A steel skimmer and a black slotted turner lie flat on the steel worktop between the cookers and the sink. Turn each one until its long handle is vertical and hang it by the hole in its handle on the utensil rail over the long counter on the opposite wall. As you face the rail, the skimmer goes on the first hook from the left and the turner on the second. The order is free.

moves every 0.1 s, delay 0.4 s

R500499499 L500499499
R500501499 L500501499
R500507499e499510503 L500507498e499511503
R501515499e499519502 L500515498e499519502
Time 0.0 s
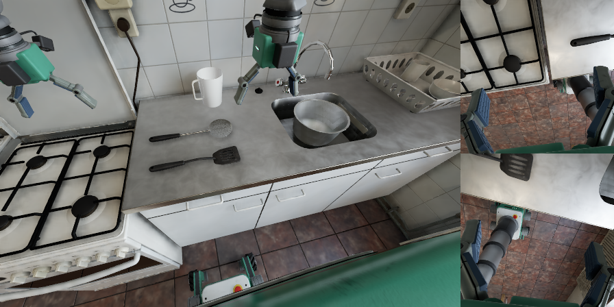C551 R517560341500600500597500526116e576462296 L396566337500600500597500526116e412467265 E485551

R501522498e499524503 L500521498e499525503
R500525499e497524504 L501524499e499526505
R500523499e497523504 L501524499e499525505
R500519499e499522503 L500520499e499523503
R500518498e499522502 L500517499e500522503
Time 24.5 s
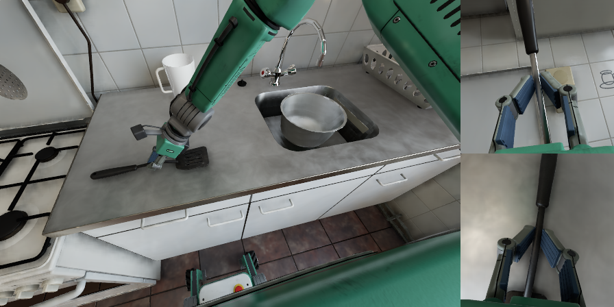C551 R440603324435574485478500598009e527496316 L365520345496433575600499505009e411485282 E485551

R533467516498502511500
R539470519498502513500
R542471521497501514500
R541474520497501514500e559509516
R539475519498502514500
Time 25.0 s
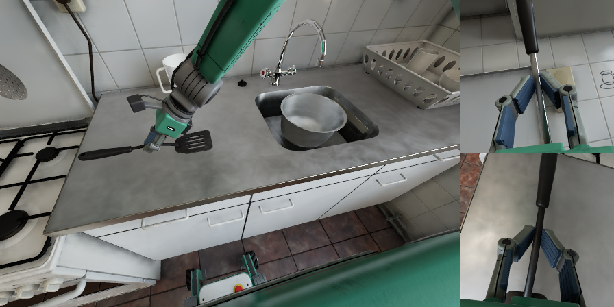C551 R446584327430570485479500598009e537483312 L365520345496433574600499505009e412485282 E485551

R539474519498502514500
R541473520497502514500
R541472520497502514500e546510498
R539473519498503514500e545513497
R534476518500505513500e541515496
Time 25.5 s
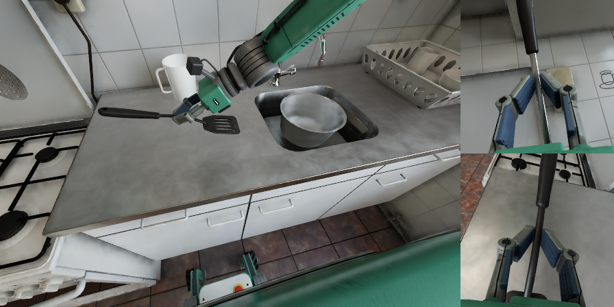C551 R464571337416552485482499598009e570485321 L365520345496433574600500505009e411486282 E485551

R528478516502508513500
R520481513504511512500
R514483511506513511500
R511484510507514510500
R510485510507515510500
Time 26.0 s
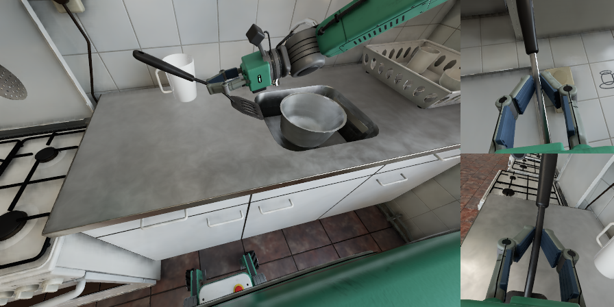C551 R487556349404526490489499599009e596490318 L364520345496433575600500505009e410485282 E485551

R510485510507515510500
R511484510507515510500
R511484509507515510500
R510484509507516510500
R510485509507516510500
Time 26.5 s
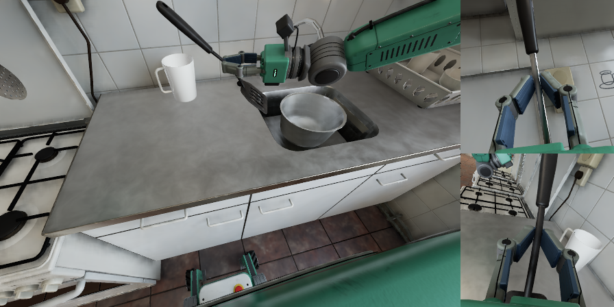C551 R495547357401505515514488598009e617505316 L364520345496433575600500505009e410485282 E485551

R510485510507515510500
R511485510507516510500
R511485509507516510500
R510485509507515510500
R510485509506514510500
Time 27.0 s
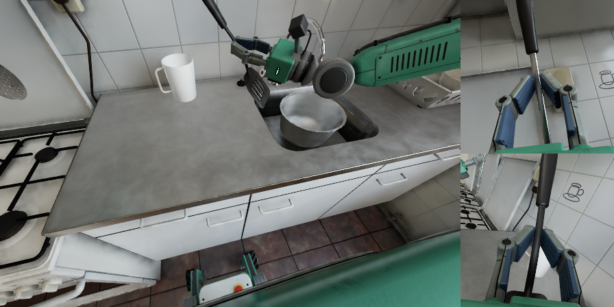C551 R501539363411484542544482588009e622512315 L364519345496433575600500505009e410485282 E485551

R510485508506514509500
R511485508507515510500
R511484509507515510500
R511484509507515510500
R511484509507516510500
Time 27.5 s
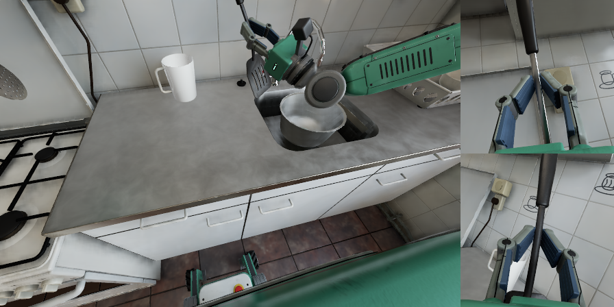C551 R507532369431462561570483569009e619514318 L364520345496433575600500505009e410485282 E485551

R511485508507515510500
R510487507506514509500
R509487506505512508500
R507490504504509506500
R504493501503506504500
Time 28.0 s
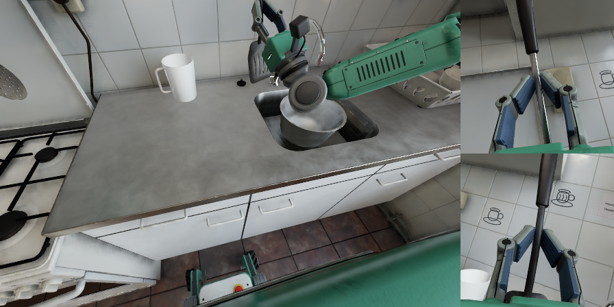C551 R514525374458444571589491545009e611517324 L364520345496433575600500505009e410485282 E485551

hold
hold
R500498499
hold
hold
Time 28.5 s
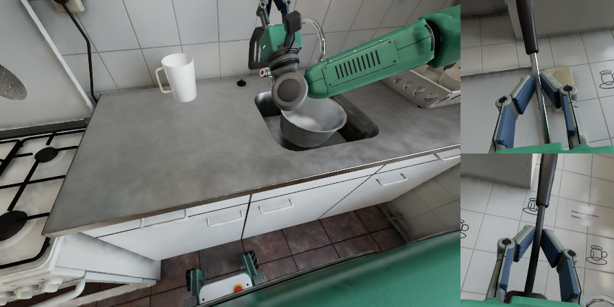C551 R518520378480434572597500526009e604518328 L364520345496433575600500505009e410485282 E485551

hold
R499498498
hold
R499497498
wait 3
E504491
E515467
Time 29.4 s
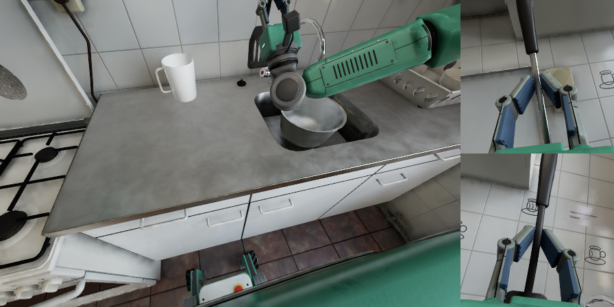C551 R518520378481434572597500526009e604518328 L364520345496433575600500505009e410485282 E485551

E531435
E544408
E548398
E542410
E528440
hold
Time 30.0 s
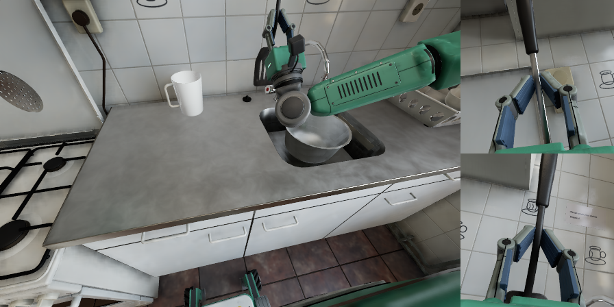C547 R523521376483434573597500522009e607520323 L368521348498433575600500502009e412487284 E487547

hold
hold
hold
hold
hold
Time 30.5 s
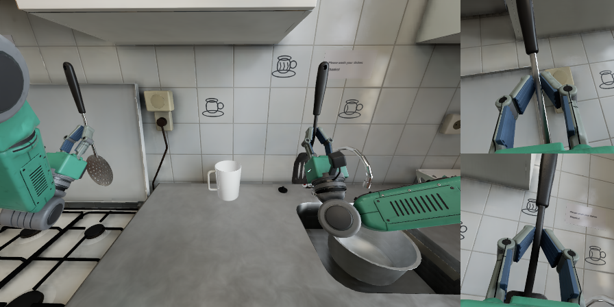C521 R553529364499434575600500501009e624528295 L396529370514433573598500481009e424495298 E500521

hold
B497502505
B491506513
B483512523
B476517533
B470521543
B464524551
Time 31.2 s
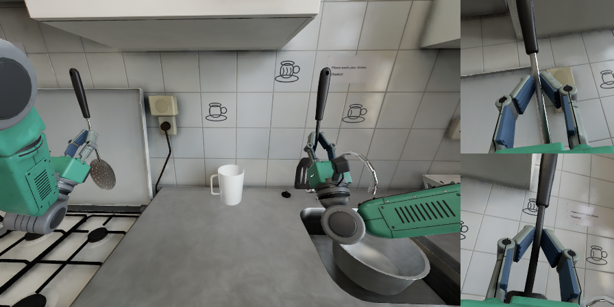C520 R553530364500434575600500500009e624528293 L397529371515434573598500480009e425495299 E500520

B458527559
B453529565
B449531571
B446533575
B444534578
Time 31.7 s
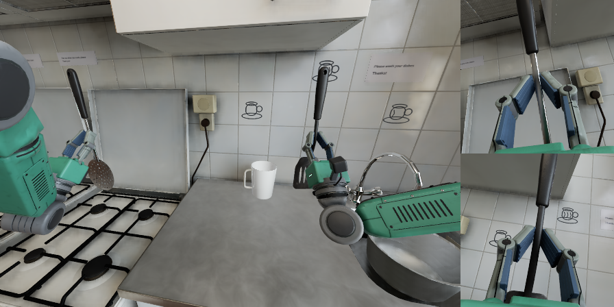C520 R552529364500434575600500501009e622528294 L395529370514434573598500480009e423495298 E500520

B442535580
B442535581
B444535579
B446534576
B449532572
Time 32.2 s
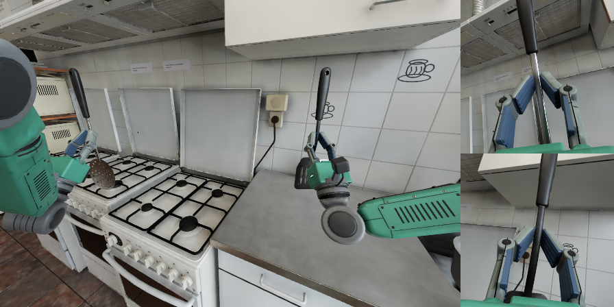C520 R553529364500434575600500500009e629528293 L397530370515434573598500480009e430495303 E500520

B452529567
B457527561
B462524554
B468521546
B474517536
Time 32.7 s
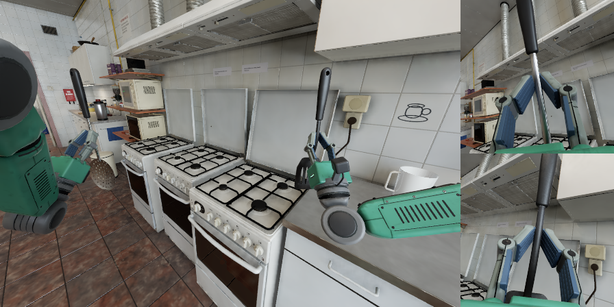C520 R554529364500433575600500500009e626528294 L397530371515434573598499480009e427495298 E500520

B482513526
B489508517
R503500500
B502502504
B508504507
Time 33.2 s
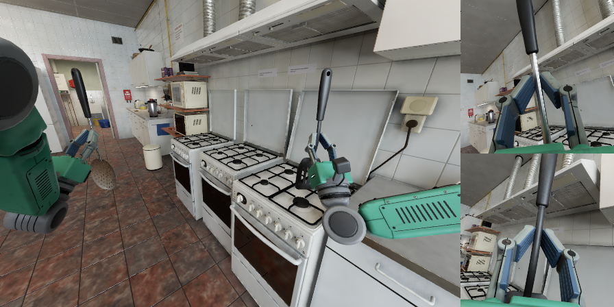C520 R554529364500433575600500500009e628528294 L398530371515433573598499480009e429495301 E500520

B514507512
B519510518
B524513523
B529516529
B533518534
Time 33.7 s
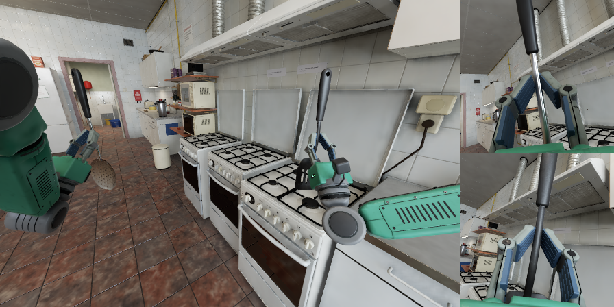C520 R554530364500434575600500500009e624529293 L397529371515433573598500480009e425495298 E500520

B538520538
B543523542
B546525547
B549527550
B553529554
